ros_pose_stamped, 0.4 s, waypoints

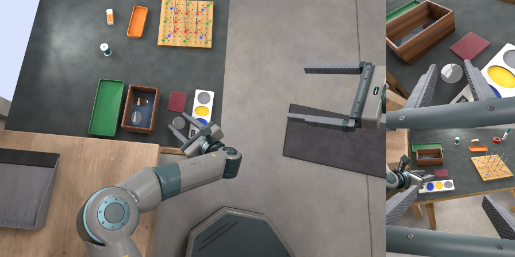R 483 -374 279, 67 45 -59, 53 -85 -4, 128. L 657 -111 17, 80 11 -59, 14 -99 0, 52. Camera 438 -23 875, 20 -13 -97, -56 -83 0
right_pose: {position: {x: 0.4832, y: -0.3740, z: 0.2793}, orientation: {x: -0.860, y: -0.237, z: -0.430, w: 0.141}}
right_gripper: {position: 0.1280}
left_pose: {position: {x: 0.6570, y: -0.1113, z: 0.0168}, orientation: {x: -0.889, y: -0.062, z: -0.453, w: 0.032}}
left_gripper: {position: 0.0525}

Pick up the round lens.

right_pose: {position: {x: 0.4838, y: -0.3743, z: 0.2790}, orientation: {x: -0.860, y: -0.237, z: -0.430, w: 0.141}}
left_pose: {position: {x: 0.6572, y: -0.1118, z: 0.0167}, orientation: {x: -0.891, y: -0.060, z: -0.449, w: 0.035}}
left_gripper: {position: 0.0455}
